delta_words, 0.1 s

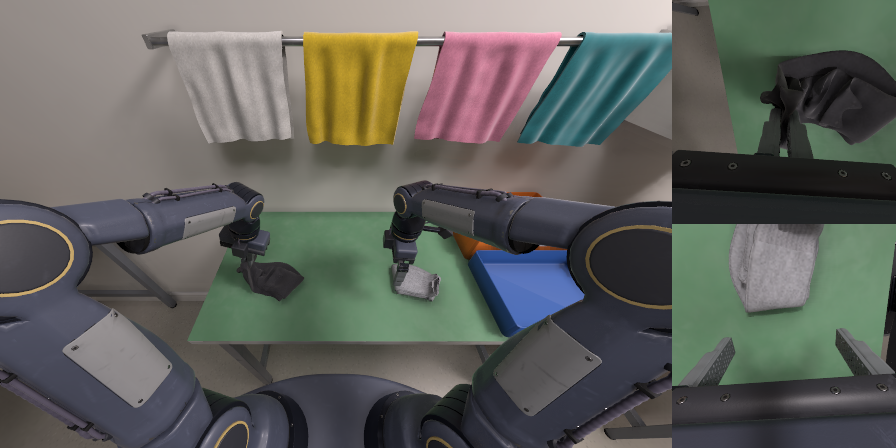R 163 514 361, 0 100 0, -9 0 -100, 110. L -251 522 376, -23 97 3, 96 24 -12, 7. Base. Head 0 45. Camera 622, 0 71 71, 100 0 0

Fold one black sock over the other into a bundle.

R right 0 L right 18 down 3 near 2 cw 3 tipleft 2 open 1 B500500500
